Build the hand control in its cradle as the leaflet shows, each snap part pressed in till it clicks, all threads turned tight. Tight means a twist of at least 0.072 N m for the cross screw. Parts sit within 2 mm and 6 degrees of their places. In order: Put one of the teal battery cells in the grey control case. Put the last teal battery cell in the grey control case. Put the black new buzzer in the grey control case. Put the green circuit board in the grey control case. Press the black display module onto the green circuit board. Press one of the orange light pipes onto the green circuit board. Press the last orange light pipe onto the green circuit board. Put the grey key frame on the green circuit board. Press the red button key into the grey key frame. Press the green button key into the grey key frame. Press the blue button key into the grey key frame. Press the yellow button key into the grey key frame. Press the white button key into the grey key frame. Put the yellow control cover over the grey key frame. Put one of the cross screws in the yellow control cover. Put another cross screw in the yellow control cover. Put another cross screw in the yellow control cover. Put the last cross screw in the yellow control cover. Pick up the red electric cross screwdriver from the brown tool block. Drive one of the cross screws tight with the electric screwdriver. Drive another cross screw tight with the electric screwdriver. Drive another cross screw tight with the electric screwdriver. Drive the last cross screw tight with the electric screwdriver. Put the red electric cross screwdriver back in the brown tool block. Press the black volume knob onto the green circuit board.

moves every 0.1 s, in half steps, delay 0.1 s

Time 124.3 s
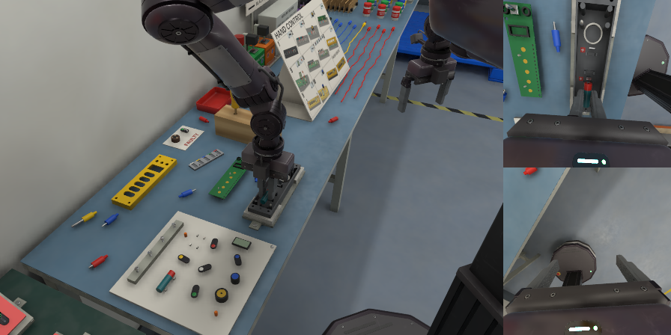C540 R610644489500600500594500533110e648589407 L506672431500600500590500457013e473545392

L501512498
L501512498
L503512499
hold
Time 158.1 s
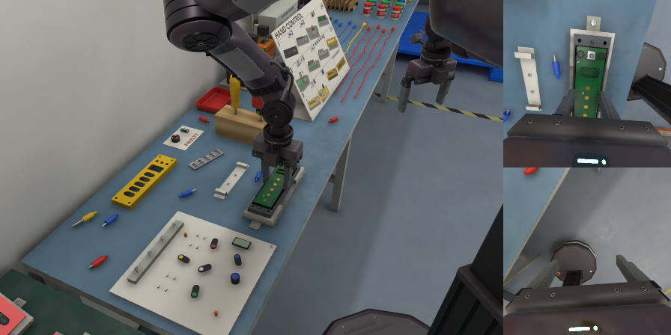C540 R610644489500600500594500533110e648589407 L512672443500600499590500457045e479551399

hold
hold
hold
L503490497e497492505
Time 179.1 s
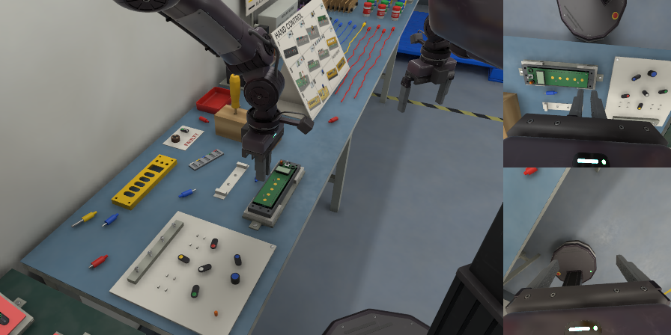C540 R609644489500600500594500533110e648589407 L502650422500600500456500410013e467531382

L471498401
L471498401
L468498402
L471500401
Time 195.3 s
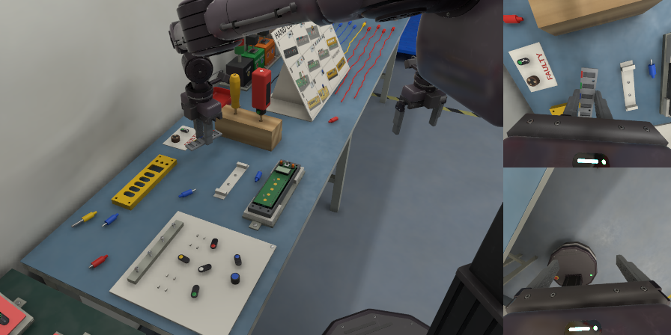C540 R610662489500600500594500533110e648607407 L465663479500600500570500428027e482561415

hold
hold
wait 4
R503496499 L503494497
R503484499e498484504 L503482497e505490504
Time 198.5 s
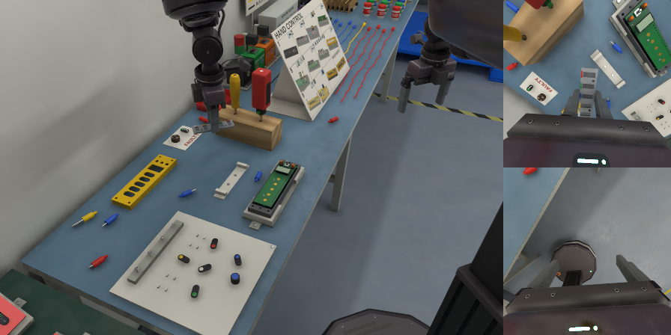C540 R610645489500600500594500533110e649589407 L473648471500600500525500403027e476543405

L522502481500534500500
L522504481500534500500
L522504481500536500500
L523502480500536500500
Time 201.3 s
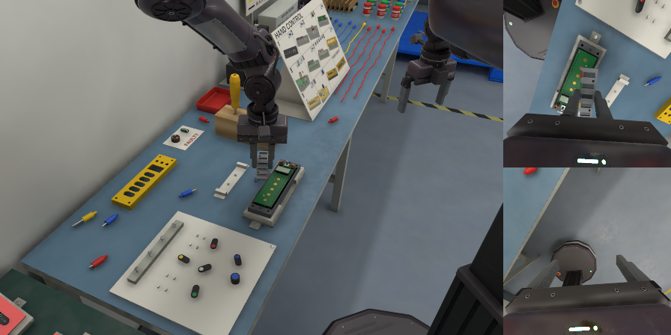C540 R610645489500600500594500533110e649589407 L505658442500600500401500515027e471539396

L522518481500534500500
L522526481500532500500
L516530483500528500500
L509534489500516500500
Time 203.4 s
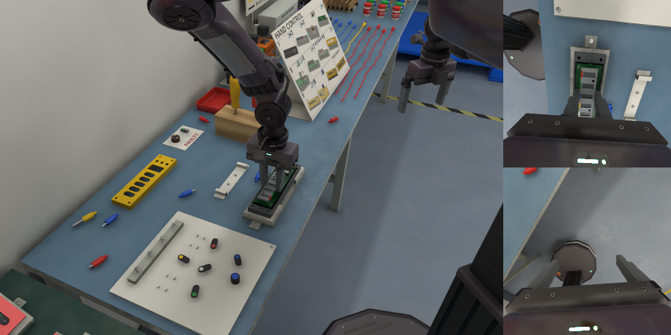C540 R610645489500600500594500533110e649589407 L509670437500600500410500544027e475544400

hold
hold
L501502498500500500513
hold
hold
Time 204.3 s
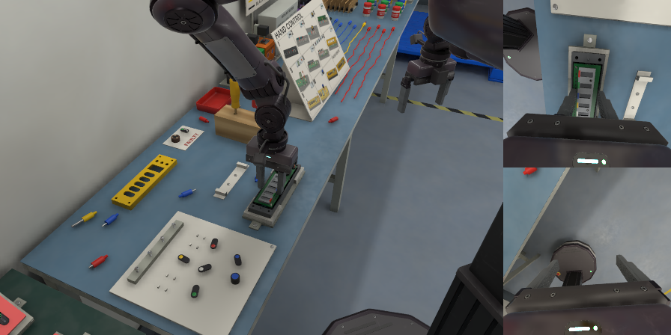C540 R609645489500600500594500533110e649589407 L509671438500600500410500543040e475544400

L506488496
L506470496
L498442495500496500500
L492422488500488500500
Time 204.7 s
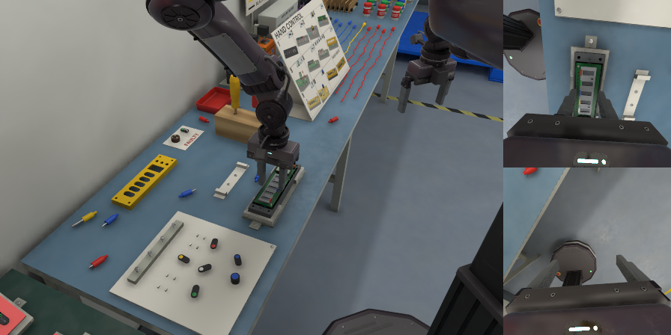C540 R610645489500600500594500533110e649589407 L509667437500600500410500543040e474543399

L489428482500476500500
L484444477500468500500
L479462475500466500500
L479474475500464500500
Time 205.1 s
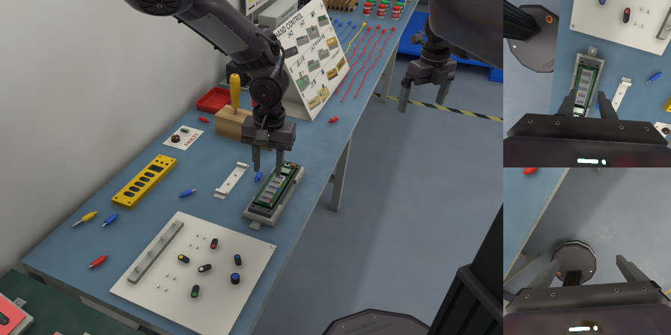C540 R610645489500600500594500533110e649589407 L506652433500600501403500525040e469535390

L479484473498464499500
L481488474500464500500
L481492474500464500500
L481494474500466500500
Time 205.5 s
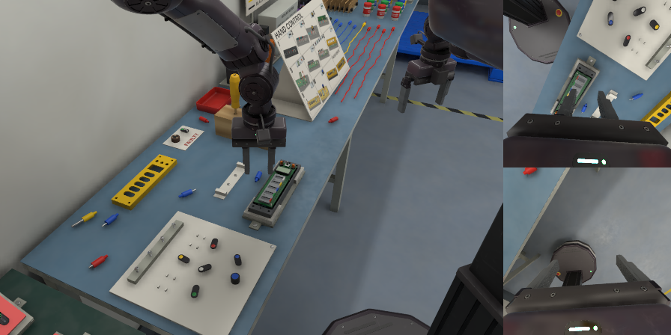C540 R610645489500600500594500533110e649589407 L501649428500600500400500498040e467531382

L479496473500466500500
L479498473500464500500
L480498476500464500500
L480498476500464500500
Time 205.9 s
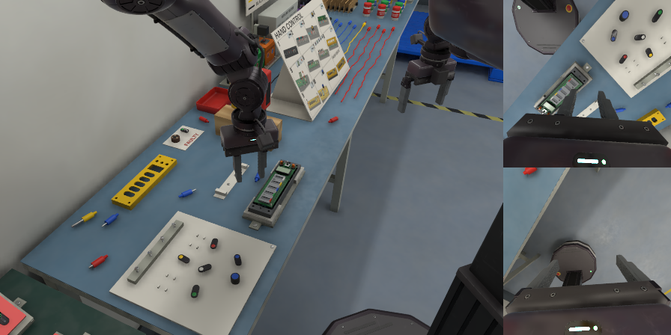C540 R610645489500600500594500533110e649589407 L496649422500600500404500471040e466529375

L479500473499466502500
L479500473499466502500
L481498474500464500500
L481498474500464500500
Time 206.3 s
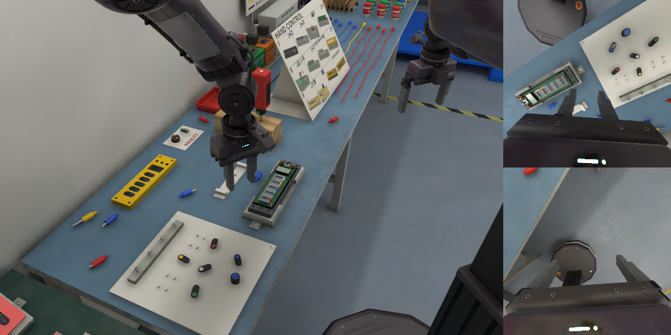C540 R610645489500600500594500533110e648589407 L490649417500600500416500446040e466527369

L481498474500466500500
L479498475502466501500
L479500475502464501500
L481502474500464500500
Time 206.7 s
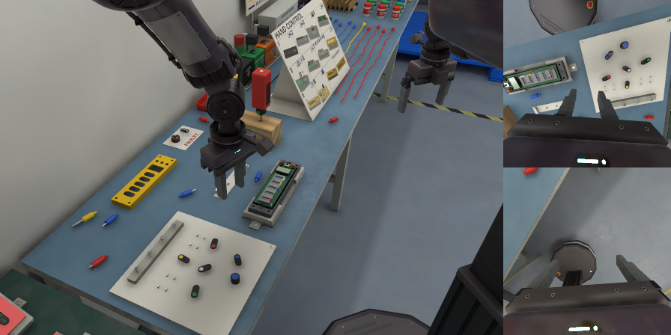C540 R610645489500600500594500533110e648589407 L485649410500600500436500423040e467524362

L481504474500464500500
L479508473500466500500
L479512473500466500500
L481518474500464500500
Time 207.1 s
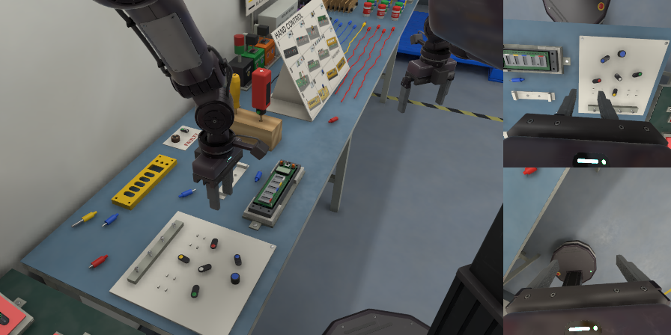C540 R610645489500600500594500533110e648589407 L481651406500600500456500410040e467522360

L480530476500466500500
L483540479500470500500
L488542483499478502500
L495536491501490503500
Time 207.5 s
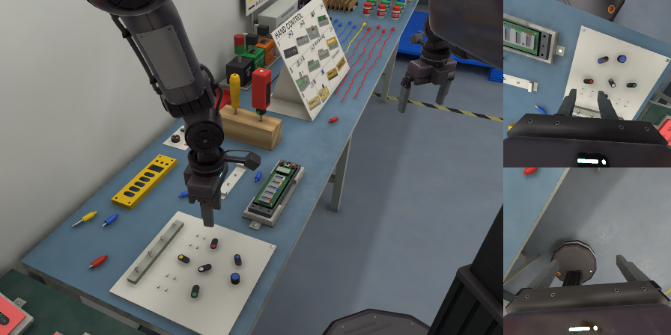C540 R610645489500600500594500533110e648589407 L476658401500600500479500402040e467524361

L502522496502496501500
hold
L503498499500500500500
hold
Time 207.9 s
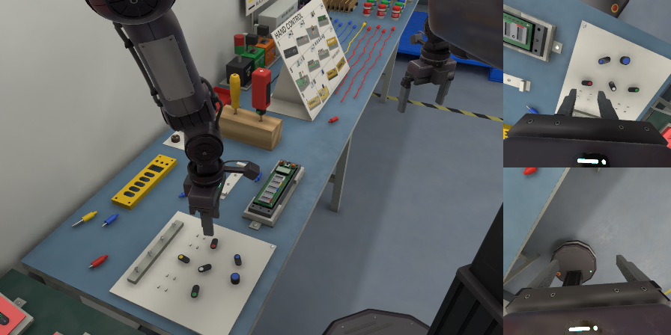C540 R610645489500600500594500533110e648589407 L476663400500600501482501402040e467527363

hold
L502508501e498504514
L503520499500502500500
L503534499
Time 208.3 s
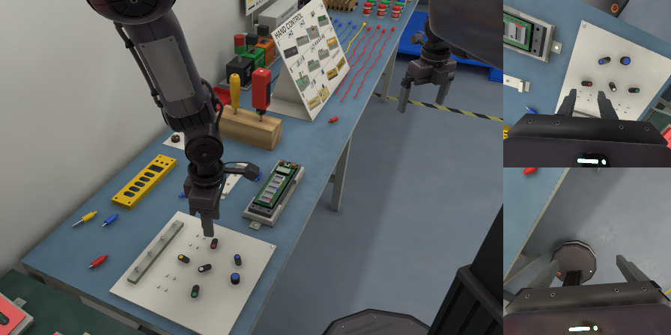C540 R610645489500600500594500533110e648589407 L476664400500600501482501402040e467527364

L505548498497502501500
L505548498
L503540497
L503530499
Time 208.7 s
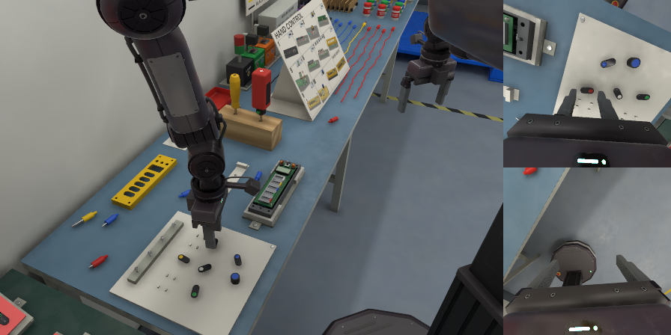C540 R610645489500600500594500533110e648590407 L476674400500600499481499402040e467534371

L503522499
L501510498
L501502498
hold
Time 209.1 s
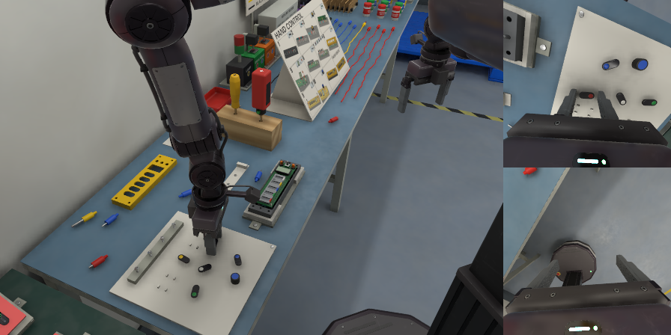C540 R610645489500600500594500533110e648589407 L476678400500600499481499402040e468538373

hold
L503498499500500500460
hold
hold
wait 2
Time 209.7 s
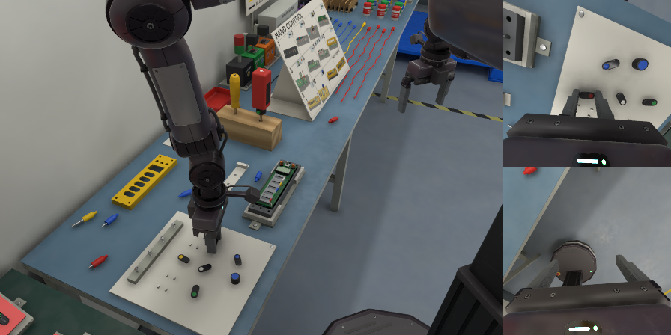C540 R610645489500600500594500533110e648589407 L476678400500600499481499402028e468538373

hold
L503496499
L503484499
L503470499
L503444499
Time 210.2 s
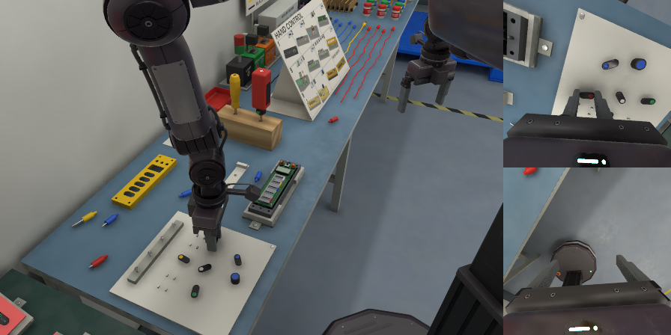C540 R610645489500600500594500533110e648590407 L476676400500600499481499402028e468537373

L504422500500504500500
L510418507500514500500
L517428512500526500500
L518444517500532500500
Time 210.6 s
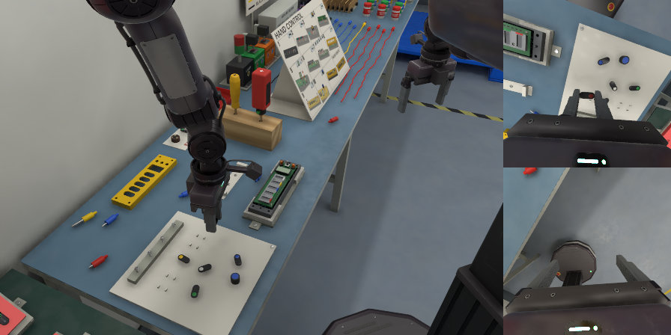C540 R610645489500600500594500533110e648589407 L477660401500600500474500403028e467527364

L520462518500534500500
L522476519500534500500
L520482518500534500500
L521488516501534498500
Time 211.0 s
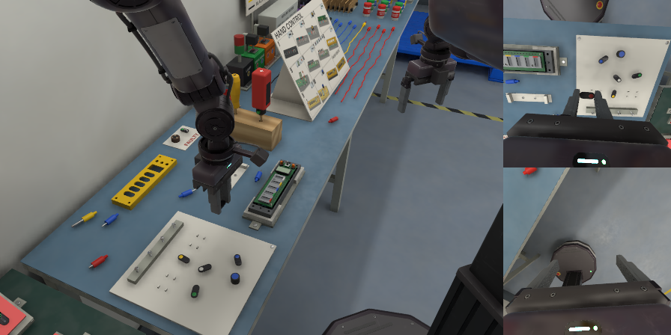C540 R610645489500600500594500533110e648590407 L481653405499600500450500413028e467524361

L521490516500534500500
L521492516500534500500
L522494519500534500500
L522496519500534500500
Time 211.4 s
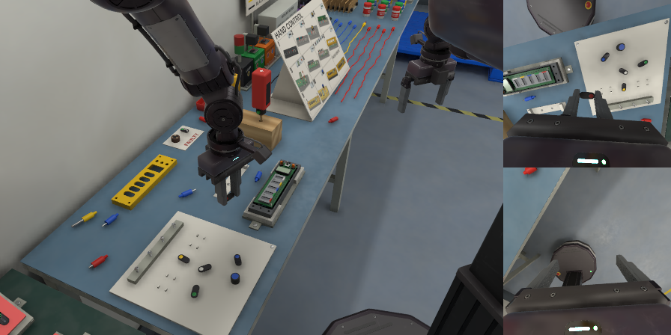C540 R610645489500600500594500533110e648589407 L486651409500600500429500430028e466524363

L520496518500534500500
L521498516500534500500e498506523
L521498516500534500500e497504525
L520498518502534501500
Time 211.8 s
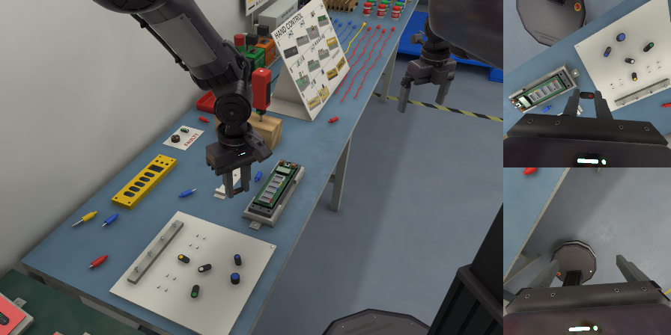C540 R610645489500600500594500533110e648589407 L490651413500600500413500451028e466526367

L521498516500534500500
L521500516500536500500
L520500518500534500500
L521500516500534500500
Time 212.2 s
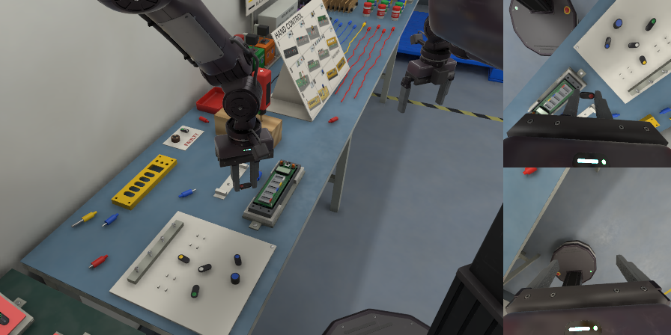C540 R610645489500600500594500533110e648589407 L494651417500600500403500476028e466527371

L520500518500534500500
L520504518500534500500
L520506518500534500500
L521508516500534500500
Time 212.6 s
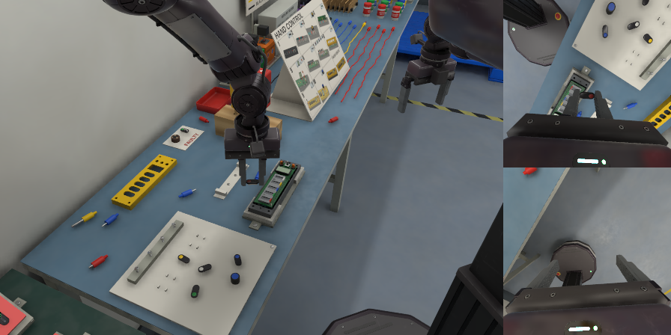C540 R610645489500600500594500533110e648589407 L498652422500600500400500502028e466530376

L521510516500534500500
L521514516500534500500
L521520516500534500500
L519536515500532500500e509520542
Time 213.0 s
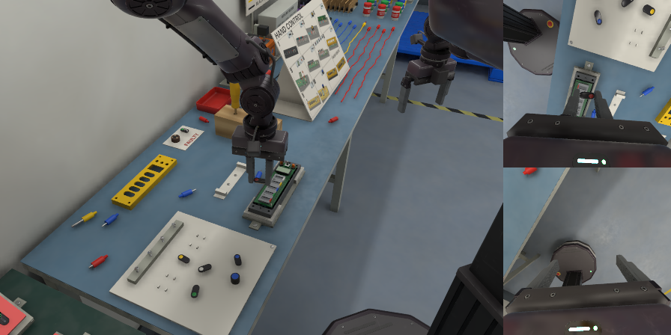C540 R610645489500600500594500533110e649589407 L502655426500600500404500528028e467533382

L516550514500528500500e514526546
L511548509503518499500e515526535
L506538501e512522521
L503522497500500500500e507514510
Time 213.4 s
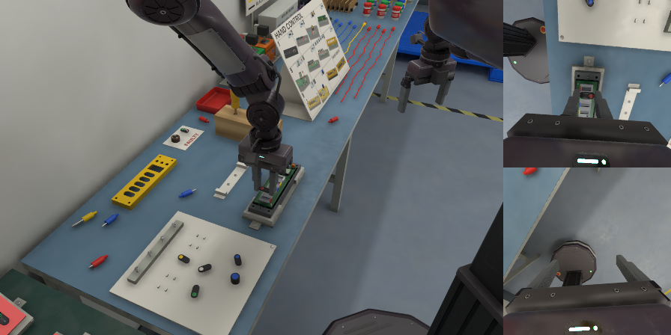C540 R610645489500600500594500533110e649589407 L505665428501600500410501544028e470538391

hold
hold
hold
L501504498
